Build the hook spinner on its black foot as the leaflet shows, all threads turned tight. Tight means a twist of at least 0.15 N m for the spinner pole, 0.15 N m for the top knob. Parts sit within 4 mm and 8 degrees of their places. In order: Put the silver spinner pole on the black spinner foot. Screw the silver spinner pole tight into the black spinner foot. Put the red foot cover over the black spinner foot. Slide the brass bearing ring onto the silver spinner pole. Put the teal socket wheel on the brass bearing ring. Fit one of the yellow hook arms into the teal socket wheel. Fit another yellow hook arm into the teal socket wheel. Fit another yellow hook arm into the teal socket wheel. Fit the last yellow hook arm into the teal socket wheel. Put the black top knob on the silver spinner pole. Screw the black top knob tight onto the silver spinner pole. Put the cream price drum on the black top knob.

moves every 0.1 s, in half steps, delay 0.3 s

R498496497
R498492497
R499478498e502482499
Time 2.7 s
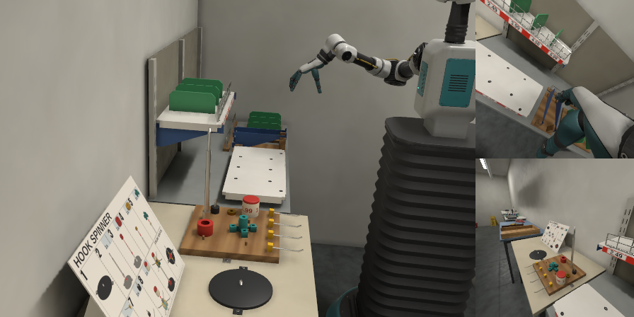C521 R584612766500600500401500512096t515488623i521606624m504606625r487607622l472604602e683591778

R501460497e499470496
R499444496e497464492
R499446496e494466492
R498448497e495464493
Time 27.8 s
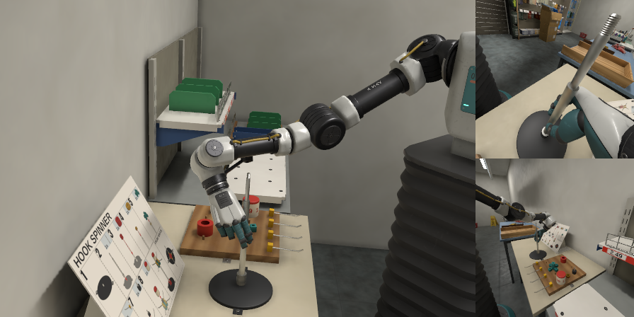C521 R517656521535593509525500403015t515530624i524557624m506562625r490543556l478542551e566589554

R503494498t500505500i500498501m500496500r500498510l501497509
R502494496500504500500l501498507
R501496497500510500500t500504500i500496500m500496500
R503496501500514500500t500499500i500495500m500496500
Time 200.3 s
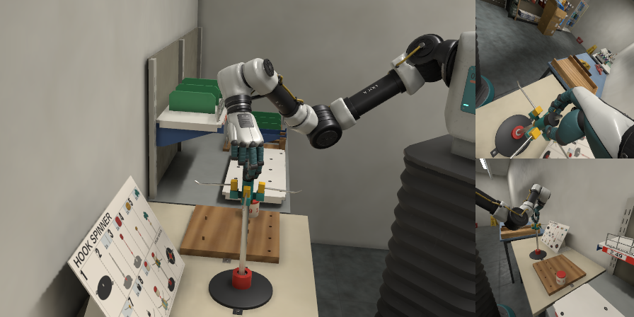C521 R518609520500600500526500403025t515525625i525563626m507566626r490540566l478539560e569596576

R501496497501600502500t503523492i498488496m500487495r500500497l501500497
R501496497500598500500t503526490i498487495m500486494r500500497
R502496499500594500500t503529488i498485494m499484493l500500498
R503496501501590502500t503531488r500500497l500500498
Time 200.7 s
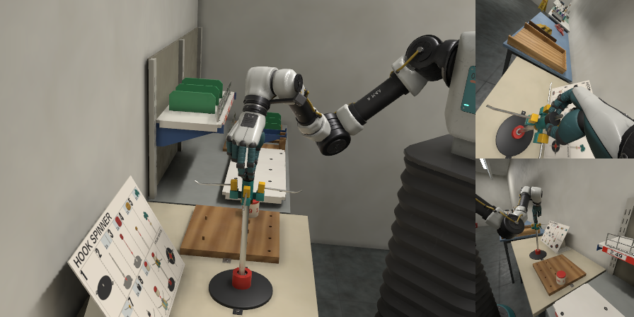C521 R518609521500600500457500410020t515529624i524563625m506565625r490540563l479539557e577603584

R501496502503590501500l500500498
R501496502502594499500r500501497l500501498
R501496502502596499500
R502496503504600499500t503523492i497489497m501487495r500501498l500501498
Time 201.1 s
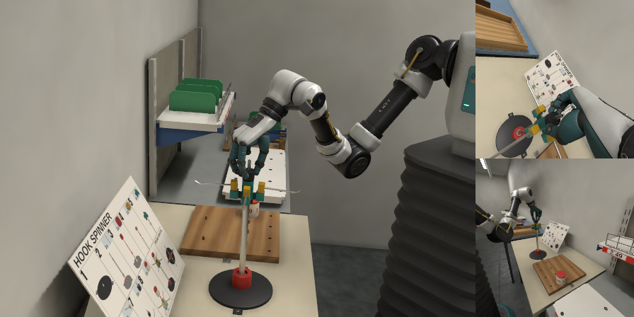C521 R518610520500600499409500458019t515529624i525562625m505565625r490540560l479539554e588613566

R502496503504602499500t503520493i497490497m501488495r499501498
R504496502503596501500l500501499
R504494502503562501500t502524491i498487495m499487494r499501499l500501499
Rt502527490i498485495m499485494r500502499
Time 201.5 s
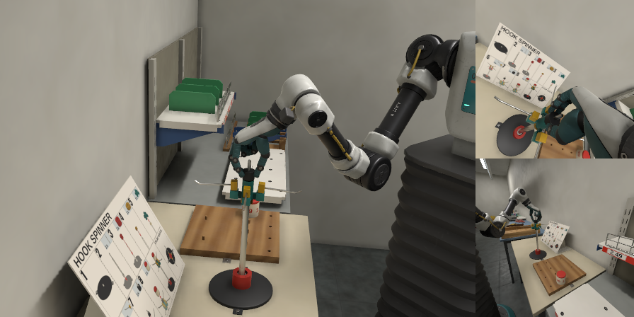C521 R517610520501600499404501528020t515529624i524563625m506565625r490541557l479541552e595613543

Rt502530488i497484494m499484493
Rr500501500
R504496499500500500500
hold
